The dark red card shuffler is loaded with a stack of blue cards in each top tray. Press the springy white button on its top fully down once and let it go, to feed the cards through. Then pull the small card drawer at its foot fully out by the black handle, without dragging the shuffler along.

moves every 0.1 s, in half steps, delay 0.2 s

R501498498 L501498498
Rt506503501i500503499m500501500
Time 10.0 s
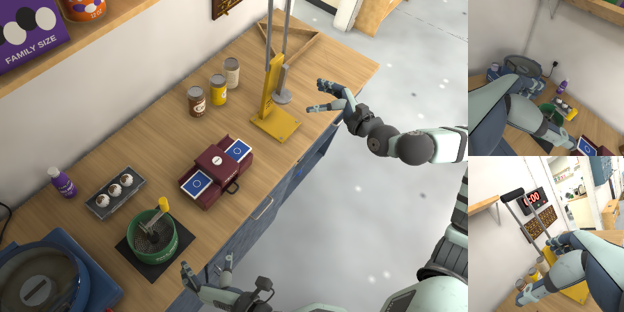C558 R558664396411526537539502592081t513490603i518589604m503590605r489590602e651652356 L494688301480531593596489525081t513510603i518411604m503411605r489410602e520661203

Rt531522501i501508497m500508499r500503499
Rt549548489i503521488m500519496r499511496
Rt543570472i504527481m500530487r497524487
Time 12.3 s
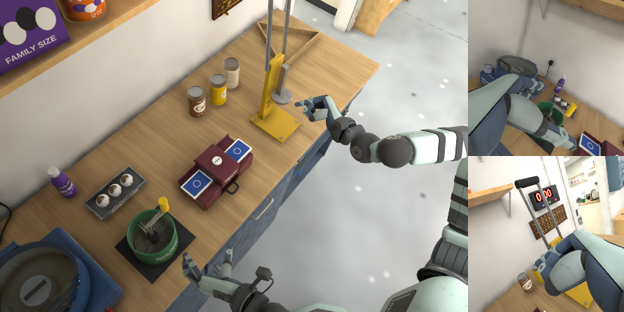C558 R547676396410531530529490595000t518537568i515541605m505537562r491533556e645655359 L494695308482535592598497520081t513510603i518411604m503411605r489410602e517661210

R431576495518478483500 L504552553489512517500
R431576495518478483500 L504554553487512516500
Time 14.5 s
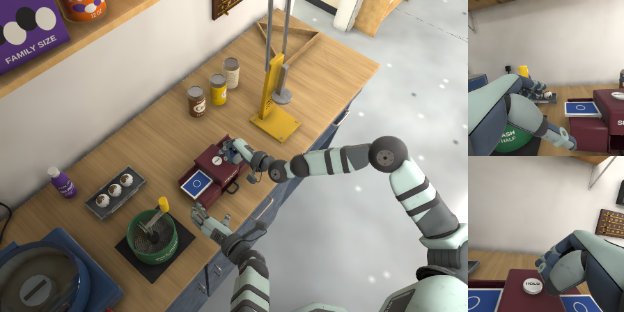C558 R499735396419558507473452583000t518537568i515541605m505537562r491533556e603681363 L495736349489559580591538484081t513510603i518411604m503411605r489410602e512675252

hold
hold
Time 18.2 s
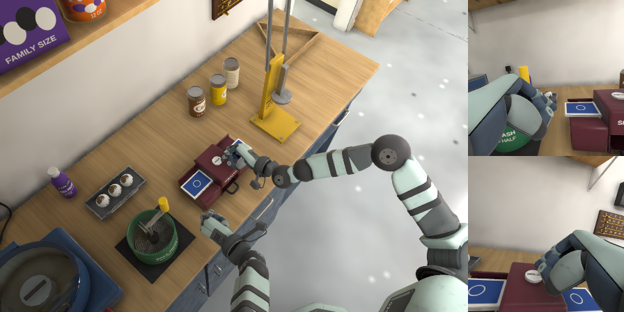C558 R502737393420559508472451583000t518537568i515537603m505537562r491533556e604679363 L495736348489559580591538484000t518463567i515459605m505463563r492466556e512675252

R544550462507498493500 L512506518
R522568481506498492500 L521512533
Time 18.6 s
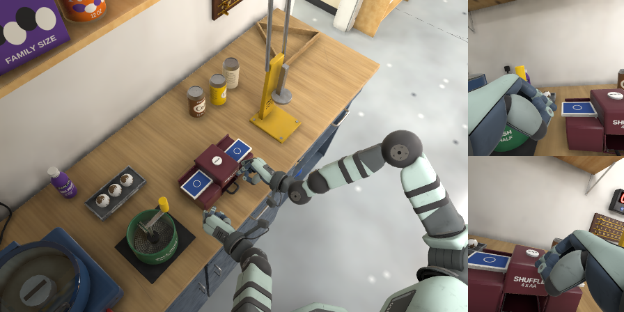C558 R514741383423563511469448580000t518537568i515539604m505537562r491533556e609675364 L496737350489559580591538484000t518463567i515459605m505463563r492466556e513676254

R495568504505500496500 L531516547
R497552501 L525512535
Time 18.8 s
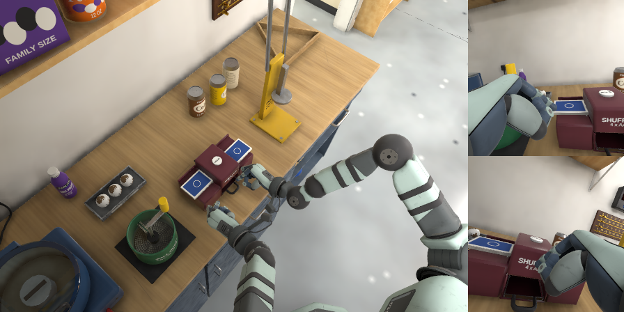C558 R514752382425565512467448579000t518537568i515539604m505537562r491533556e605679364 L500739357489559580591538484000t518463567i515459605m505463563r492466556e514679259

R498532499 L517508521
R501514498 L509502508
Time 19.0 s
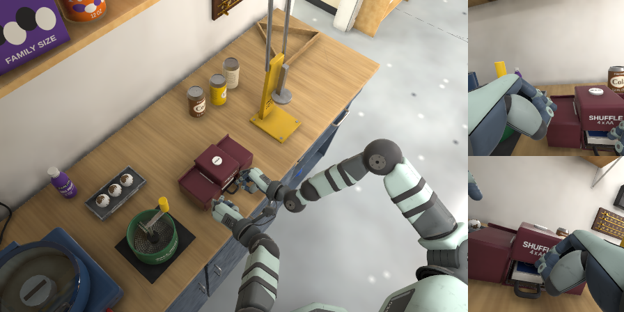C558 R514758383425565513467447578000t518537568i515539604m505537562r491533556e601684363 L502741361489559580591538484000t518463567i515459605m505463563r492466556e516682264

R501504498501500498500
L502498497
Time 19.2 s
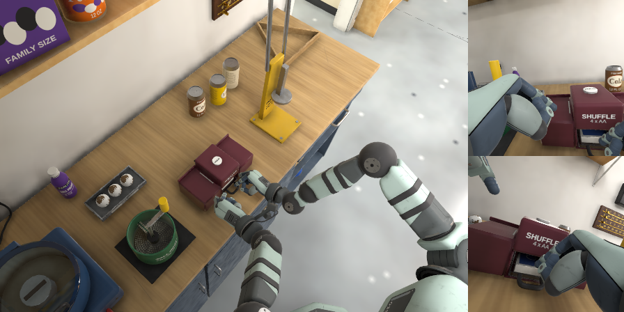C558 R513762383426566513466447578000t518537568i515539604m505537562r491533556e599687363 L504742364489559580591538484000t518463567i515459605m505463563r492466556e517684267

hold
L503500499
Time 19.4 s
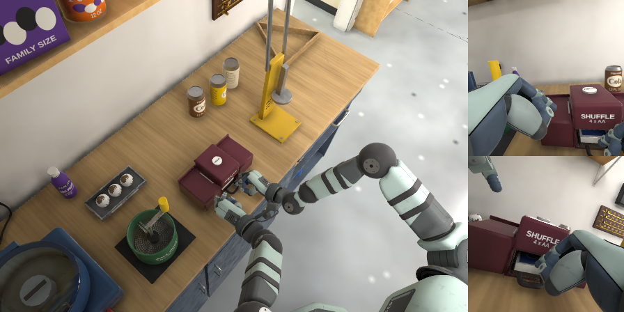C558 R513762383426566513466447578000t518537568i515539604m505537562r491533556e599687363 L504742364489559580591538485000t518463567i515459605m505463563r492466556e517684267

R497506501 L510508514
R493514500 L519518529
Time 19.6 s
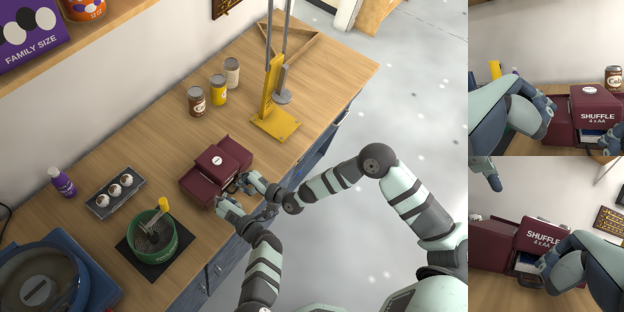C558 R513762383426566513466447577000t518537568i515539604m505537562r491533556e599687363 L504742364489559580591538485000t518463567i515459605m505463563r492466556e517684267

R492520502499498502500 L527530547
R494522501 L530536556
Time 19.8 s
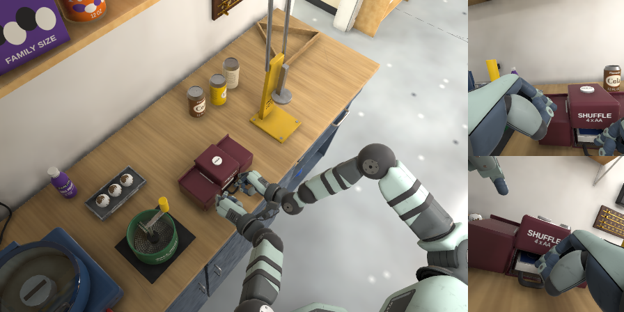C558 R513763383426566513466447577000t518537568i515539604m505537562r491533556e598688362 L506743366489559580591538485000t518463567i515459605m505463563r492466556e518685269

R496522499 L519530551
R498520499 L502518540
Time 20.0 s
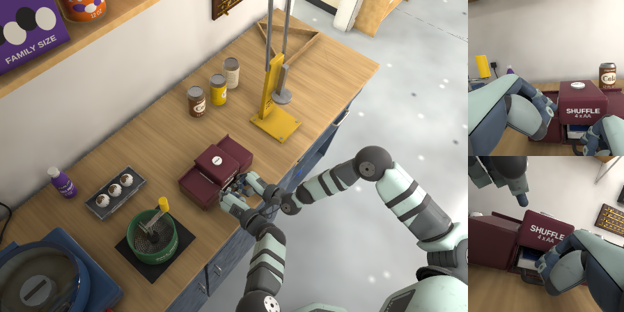C558 R512765384426566512466447577000t518537568i515539604m505537562r491533556e597690362 L507746370489559580591538485000t518463567i515459605m505463563r492466556e521689273

R499516497 L491508528
R501512496 L488504518
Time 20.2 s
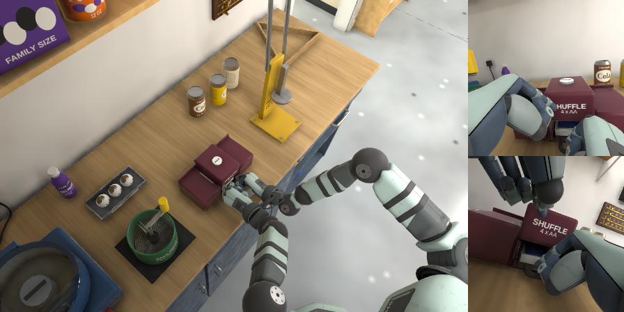C558 R511768384426566512466447578000t518537568i515539604m505537562r491533556e596692362 L510750377489559580591538485000t518463567i515460605m505463563r492466556e524693278

R508508488 L491500506
R519504482 L498498499
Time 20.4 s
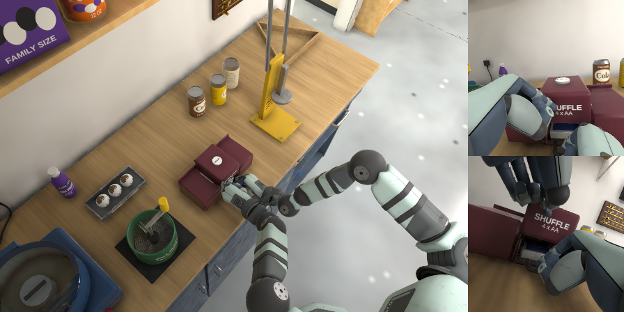C558 R511770384426566512466447578000t518537568i515539604m505537562r491533556e595694361 L508751381489559580591538485000t518463567i515460605m505463563r492466556e526695281

R530502472i500501501
R539502466
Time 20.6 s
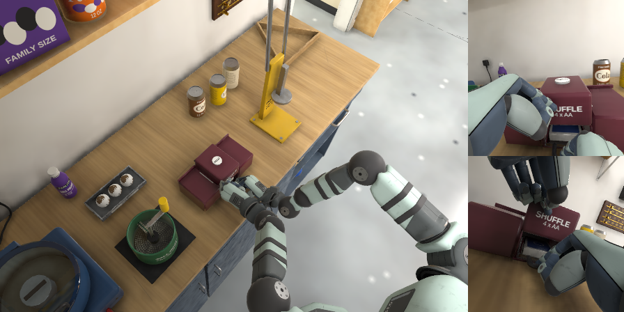C558 R512771383425566512466447577000t518537568i515540604m505537562r491533556e595695361 L508752382489559580591538485000t518463567i515460605m505464563r492466556e527696281

R544500462
R546500459
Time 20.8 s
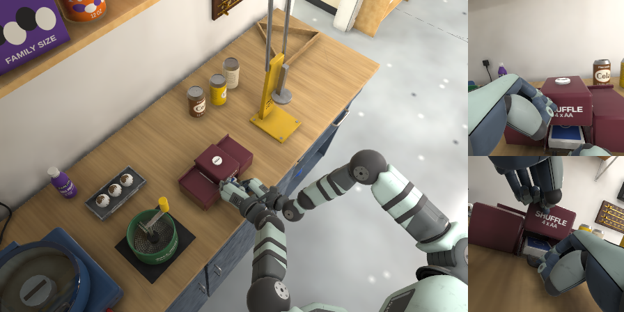C558 R516772380425566512466447578000t518537568i514542605m505537562r491533556e595694361 L508752382489559580591538485000t518463567i515460605m505464563r492466556e527696281

R546500459i500496499 Lm501500499
R545500460
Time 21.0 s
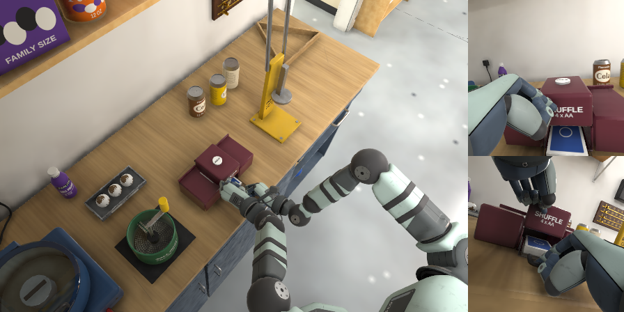C558 R520772376426566512466447578000t518537568i514543605m505537562r491533556e595692361 L508752382489559580591538485000t518463567i515460605m505464563r492466556e527696281

R540500464
R534500470
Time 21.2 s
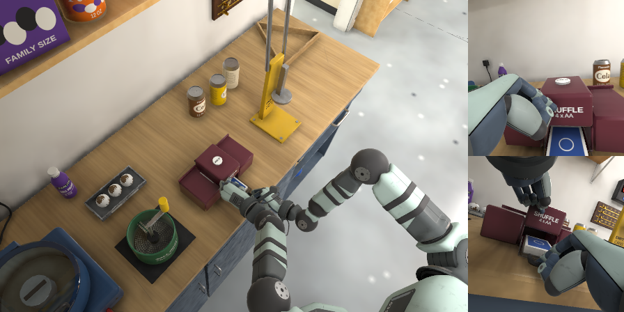C558 R525772372426566512466447577000t518537568i514543605m505537562r491533556e594690360 L508751382489559580591538485000t518463567i515460605m505464562r492466556e527696281

R525500476 Lm499500501
R517500482
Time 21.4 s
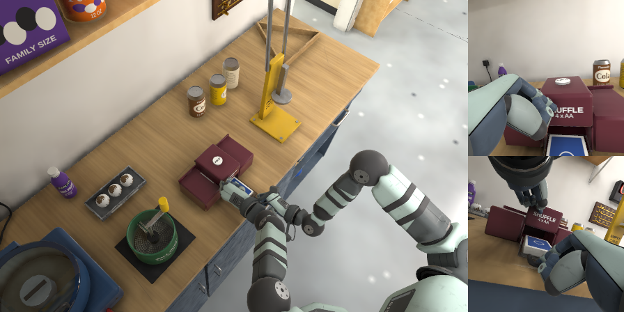C558 R530772368426566512466447577000t518537568i514542605m505537562r491533556e593688358 L508751382489559580591538485000t518463567i515460605m506464562r492466556e527696281

hold
Ri501494498
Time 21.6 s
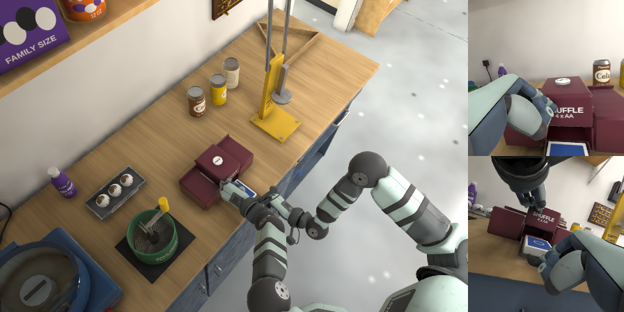C558 R532772366425566512466447577000t518537568i514543605m505537562r491533556e591688356 L508751382489559580591538485000t518463567i515461604m505464562r492466556e527696281

R504500498 Li499498501
Ri501493498 Li499497501
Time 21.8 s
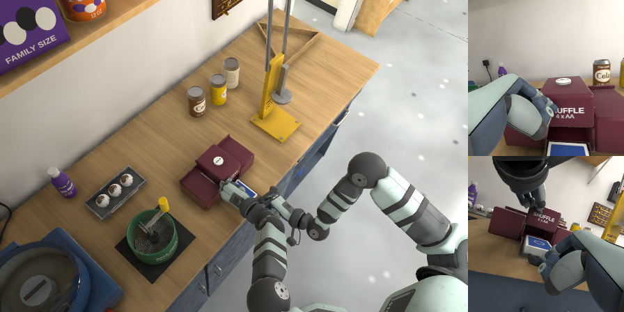C558 R532772366425566512466447577000t518537568i514544606m505537562r491533556e591687355 L508752381489559580591538485000t518463567i515462604m505464562r492466556e527696281

R502500497
R499500497
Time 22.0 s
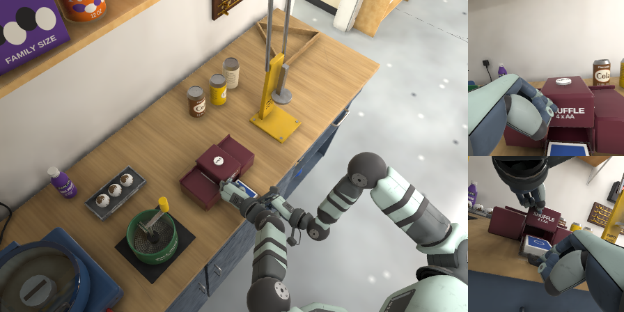C558 R532772366425566512466447577000t518537568i514544606m505537562r491533556e591687355 L508752381489559580591538485000t518463567i515462604m505464562r492466556e527696281

R493494503i501491497 Li499496501m501499500
R488484507 L499496494i499495502
R491466506i501493497 L500484478
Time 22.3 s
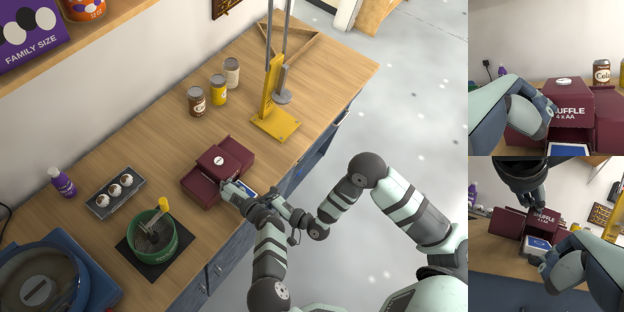C558 R532772366425566512466447577000t518537568i514543605m505537562r491533556e591687355 L508752381489559580591538485000t518463567i515462604m505464562r492466556e527696281

R499450502 L497470457
R517436504498502506500i500502501 L491460434i500499500m499500500
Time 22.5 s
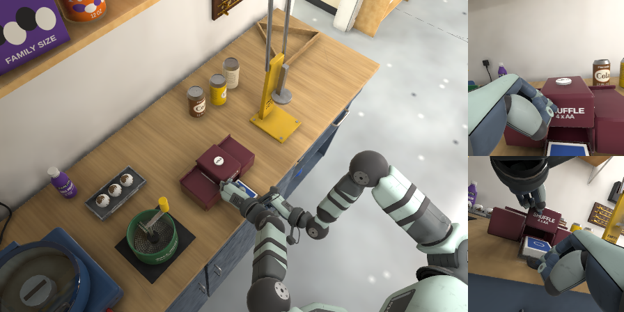C558 R531771367426566512466447578000t518537568i515538604m505537562r491533556e592687357 L508751381489559580591538484000t518463567i515462604m506463562r492466556e527696281

R535426509497504512500i499504502 L481452420i500502500
R544426513496506517500i499504502 L471452414
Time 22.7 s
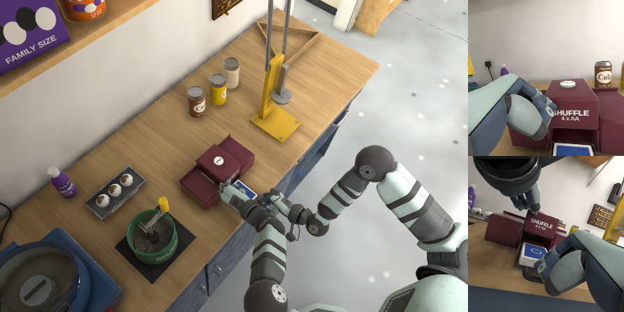C558 R531767367426566512466447578000t518537568i515535603m505537562r491533556e596683358 L508749379489559580591538485000t518463567i514458605m506463562r492466556e524692278

R548434515496506517500i499503501 L465454412498500499500
R537450513497506515500 L465456419
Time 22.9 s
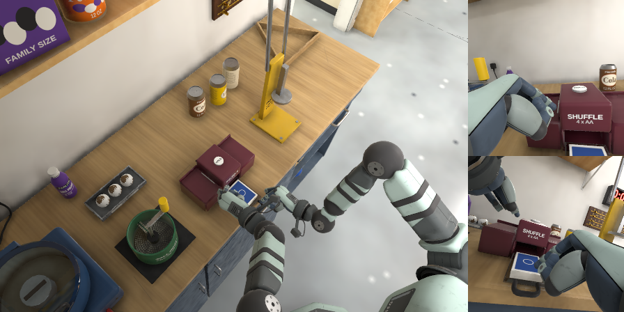C558 R535758369423563512469447579000t518537568i515537604m505537562r491533556e597675355 L506743369489559580591538485000t518463567i514458605m505463562r492466556e520686271

R525466509498504511500 L468460426
R516484505i500501500 L478470447
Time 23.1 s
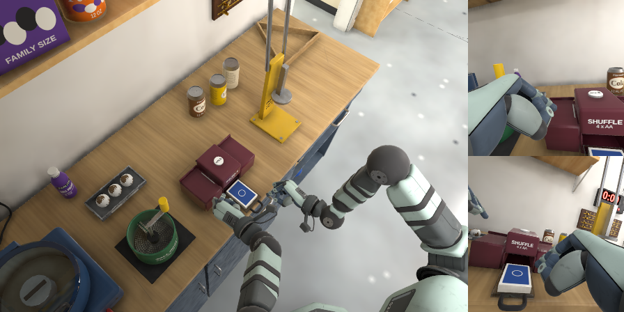C558 R540750370419558513474446580000t518537568i515539604m505537562r491533556e593668346 L502738360489559580591538484000t518463567i515460604m505463562r492466556e516680263

L487480465
L496488485
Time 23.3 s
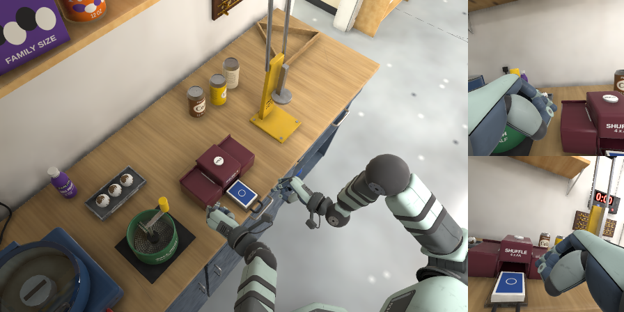C558 R542746371417555513477446581000t518537568i515540604m505537562r491533556e591666340 L498734351489559580591538484000t518463567i515461604m505463562r492466556e513675254

L501496496
Ri500501501
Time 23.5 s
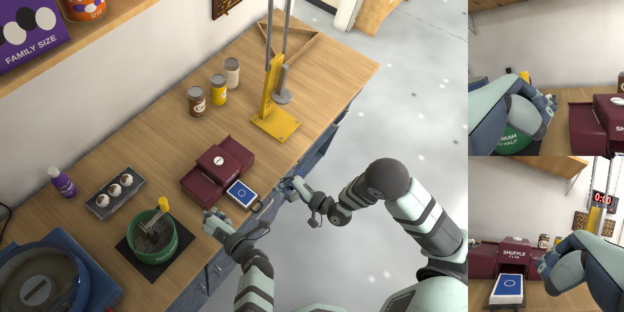C558 R543746371417554513478446581000t518537568i515538604m505537562r491533556e590666339 L496732347489559580591538484000t518463567i515461604m505463562r492466556e512673250

hold
hold
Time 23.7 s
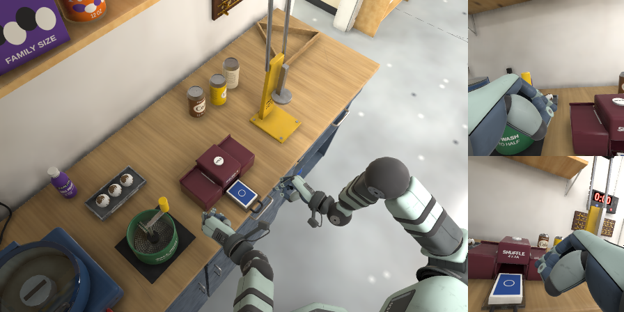C558 R543746371417554513478446581000t518537568i515538604m505537562r491533556e590666339 L496731347489559580591538484000t518463567i515461604m505463562r492466556e512673249

Rt499501506i499507502m500500503
Rt498493524i499524504m499501517r500499511
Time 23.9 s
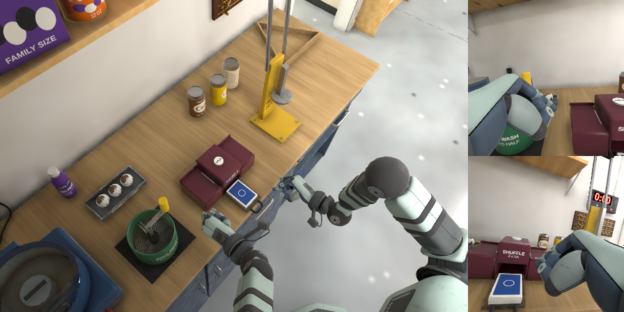C558 R543746372417554513478446581000t518537568i515539604m505537562r491533556e590666339 L496731347489559580591538484000t518463567i515461604m505463562r492466556e512673249

Rt496473535i501535503m498519535r499506531
Rt496457529i502541498m498546538r498537545
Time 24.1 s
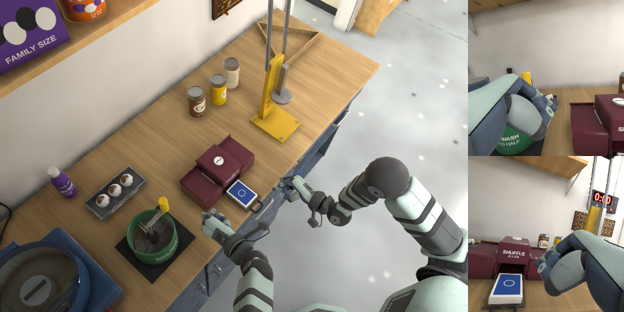C558 R543746371417554513478446581000t518537569i515540605m505537563r491533556e590666339 L496731347489559580591538484000t518463567i515461604m505463562r492466556e512673249

Rt497461514i504530496m499546525r498552536
Rt498475502m500535509r499546516
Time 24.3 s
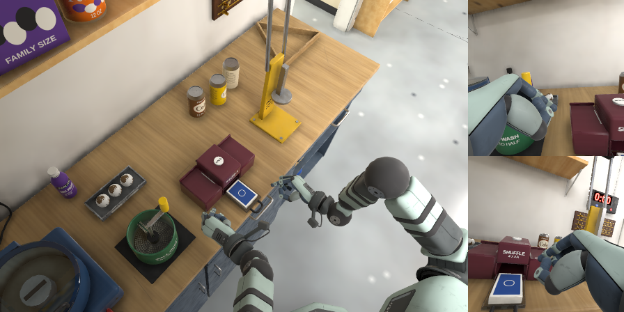C558 R543746371417554513478446581005t516531590i514559608m504538580r492532568e590666339 L496731347489559580591538484000t518463567i515461604m505463562r492466556e512673249

Rt499489498m500517500r500522501
Rt500495499r500512498
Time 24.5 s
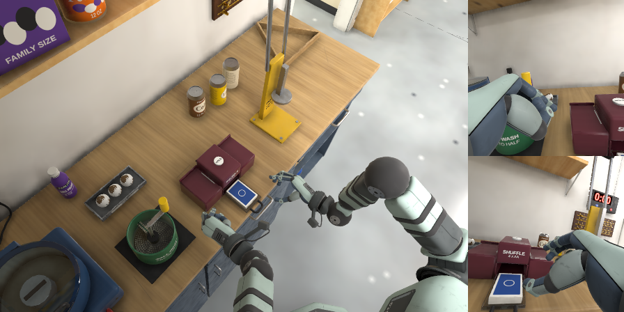C558 R543746371417554513478446581051t514507604i515578607m503563603r490550596e590666339 L496731347489559580591538484000t518463567i515461604m505463562r492466556e512673249

hold
Rt500499500r500506499
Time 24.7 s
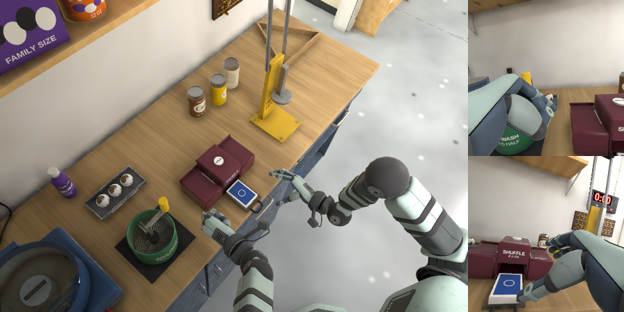C558 R543746371417554513478446581081t513493604i518588604m503584606r489581604e590666339 L496731347489559580591538484000t518463567i515461604m505463562r492466556e512673249

Lt500500506i499491502m500501503r500500501
Lt498507524i499477504m500499517r500501511
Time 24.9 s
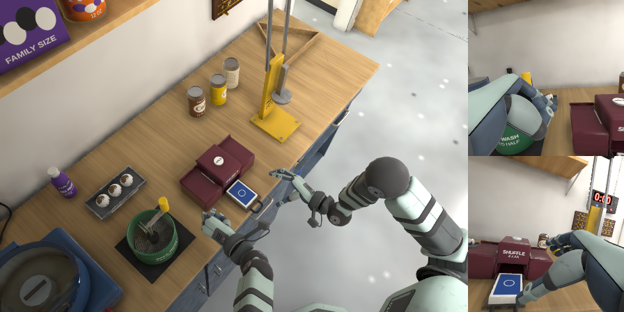C558 R543746371417554513478446581081t513490603i518589604m503589605r489586603e590666339 L496731347489559580591538484000t518463567i515461604m505463562r492466556e512673249

Lt496527536i500465503m499482535r499490534
Lt496542530i502462500m498454538r498464545
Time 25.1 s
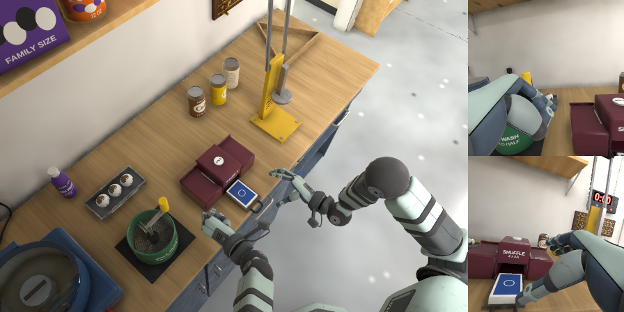C558 R543746371417554513478446581081t513490603i518589604m503589605r489590602e590666339 L496731347489559580591538484000t518463568i514460605m505463563r492466556e512673249

Lt497541514i504468496m499454525r498449535
Lt499524502m500467509r499457514
